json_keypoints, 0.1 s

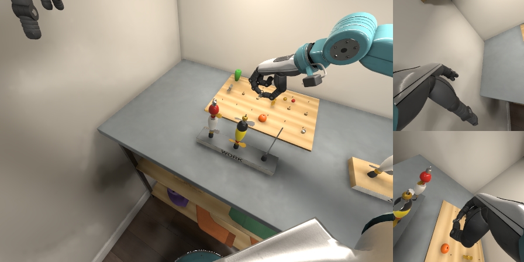R 472 -339 1005, 6 2 -100, 92 39 6, 2, tips 18 34 106, 18 56 108, 6 45 63. L 500 92 1245, 3 14 -99, -100 6 -2, 96, tips 15 12 123, 21 -106 124, 4 -106 125. Base. Head -19 50. Camera 154 -25 1324, 60 -21 -77, -33 -95 0
{"right": {"points": [465.0, -341.0, 1124.6, 462.0, -343.3, 1004.2, 482.0, -334.9, 1005.5], "thumb": [17.8, 33.8, 106.4], "index": [18.5, 56.4, 108.0], "middle": [6.5, 44.6, 63.1]}, "left": {"points": [496.5, 75.3, 1364.0, 442.4, 95.2, 1243.8, 558.2, 88.6, 1246.6], "thumb": [15.2, 12.0, 123.1], "index": [21.2, -105.7, 124.2], "middle": [4.1, -106.2, 125.3]}, "base": [0.0, 0.0, 0.000], "head": [-0.333, 0.880]}

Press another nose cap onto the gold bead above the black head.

{"right": {"points": [432.4, -305.0, 1146.7, 429.5, -307.0, 1026.3, 446.6, -296.8, 1027.4], "thumb": [18.1, 38.4, 104.0], "index": [19.7, 50.3, 104.3], "middle": [6.5, 44.7, 63.0]}, "left": {"points": [496.4, 75.2, 1364.0, 442.4, 95.1, 1243.8, 558.2, 88.5, 1246.6]}, "base": [-0.1, 0.0, 0.000], "head": [-0.330, 0.880]}
